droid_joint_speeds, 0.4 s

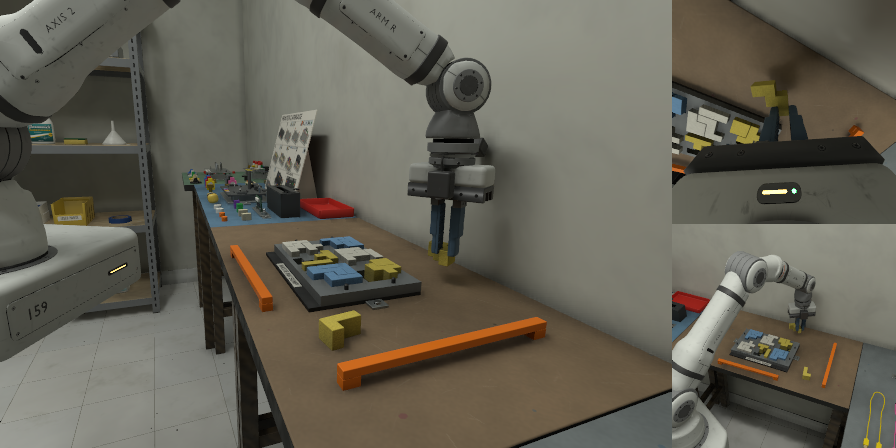R joints -11 46 78 0 56 -48, 691 122 62, 1 -1 -100, 86 -52 1, 14. Torso joints 437. Camera 583 -454 221, -9 97 -22, 99 10 2

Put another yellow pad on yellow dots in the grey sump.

[-0.08, -0.36, 0.61, 0.01, -0.26, 1.51, 0.91, 0.000]
